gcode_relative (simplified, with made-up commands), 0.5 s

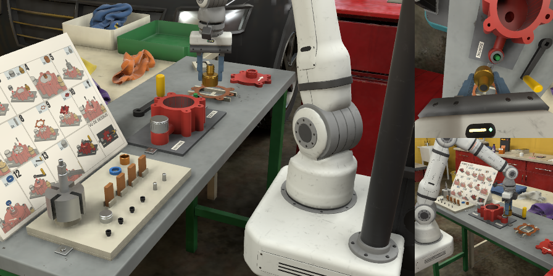R 436 -263 85, 0 -1 -100, 93 36 0, 43. Camera -94 989 558, 35 -83 -44, -92 -40 1

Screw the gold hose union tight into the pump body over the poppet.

G91 G1 X20.7 Y37.3 Z-11.1 A0.4 B0.2 C19.5 S33.4
